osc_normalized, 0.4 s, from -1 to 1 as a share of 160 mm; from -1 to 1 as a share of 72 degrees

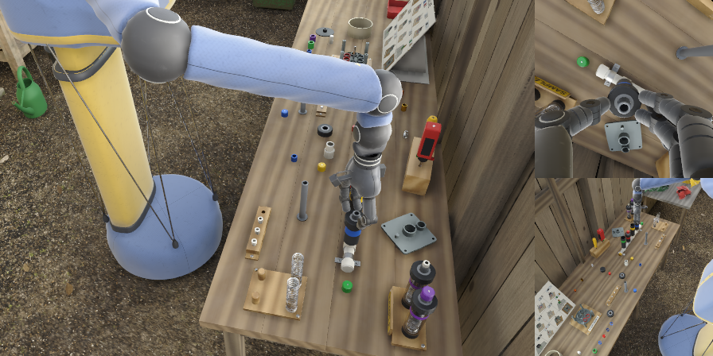R 825 -561 155, 2 0 -100, -40 92 -1, 39, tips 0 -32 177, 15 31 178, -15 28 178. Base. Camera 720 -1337 1019, -11 70 -70, 99 16 0

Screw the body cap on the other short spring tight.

[-0.006, -0.002, 0.000, 0.006, 0.001, -0.582, 0.69, 0.000, 0.000, 0.000, 0.000, 0.000, 0.000, 0.000, 0.009, 0.003, 0.000, 0.000, 0.000]
